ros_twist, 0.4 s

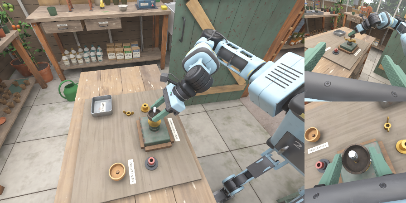R 495 -415 151, 64 -23 -73, -36 -93 -2, 52. L 413 92 293, 15 -99 -7, -99 -15 0, 110. Base. Camera 677 -74 604, -31 -63 -71, -90 44 1

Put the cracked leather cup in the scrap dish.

right_twist: {linear: {x: 0.021, y: -0.034, z: 0.144}, angular: {x: 0.00, y: 0.00, z: 0.00}}
right_gripper: {position: 0.049}
left_twist: {linear: {x: 0.000, y: 0.000, z: 0.000}, angular: {x: 0.00, y: 0.00, z: 0.00}}
left_gripper: {position: 0.110}
cmd_vel: {linear: {x: 0.000, y: 0.000}, angular: {z: 0.000}}
